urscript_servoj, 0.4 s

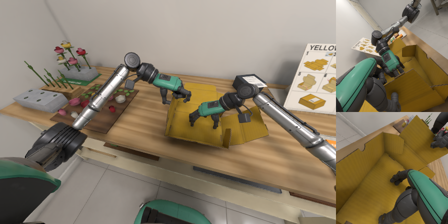R joints 58 34 -52 95 84 -75 -45, 485 -44 856, 0 2 -100, 0 100 2, 85, tips 15 -6 124, 24 94 126, 6 93 124, -10 41 65, -21 39 58. L joints 50 37 -29 102 95 -80 -45, 482 75 967, 3 -31 -95, -4 95 -31, 31, tips 15 -15 108, 16 -79 109, 6 -43 74, -10 -41 66, -22 -40 59. Torso joints 224. Base. Camera 144 21 1275, 67 19 -72, 24 -97 -4
servoj([1.0176, 0.5998, -0.9159, 1.6559, 1.4707, -1.3102, -0.7776]) # right
rq_move(30) # right
set_thumb([0.015, -0.006, 0.124]) # right
set_index([0.024, 0.094, 0.126]) # right
set_middle([0.006, 0.093, 0.124]) # right
set_ring([-0.010, 0.041, 0.065]) # right
set_little([-0.021, 0.039, 0.058]) # right
servoj([0.8703, 0.6408, -0.5002, 1.7784, 1.6577, -1.4005, -0.7892]) # left
rq_move(172) # left
set_thumb([0.015, -0.015, 0.108]) # left
set_index([0.016, -0.079, 0.109]) # left
set_middle([0.006, -0.043, 0.074]) # left
set_ring([-0.010, -0.041, 0.066]) # left
set_little([-0.022, -0.040, 0.059]) # left
set_torso([0.224])
set_base([0.000, 0.000, 0.0000])

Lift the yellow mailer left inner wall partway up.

servoj([1.0082, 0.5929, -0.9302, 1.6354, 1.4611, -1.3068, -0.7891]) # right
rq_move(39) # right
set_thumb([0.015, -0.001, 0.124]) # right
set_index([0.024, 0.095, 0.125]) # right
set_middle([0.007, 0.095, 0.125]) # right
set_little([-0.021, 0.039, 0.059]) # right
servoj([0.9639, 0.7511, -0.4581, 1.7371, 1.7067, -1.5778, -0.7911]) # left
rq_move(173) # left
set_thumb([0.016, -0.015, 0.108]) # left
set_index([0.015, -0.079, 0.109]) # left
set_ring([-0.010, -0.040, 0.066]) # left
set_little([-0.021, -0.039, 0.060]) # left
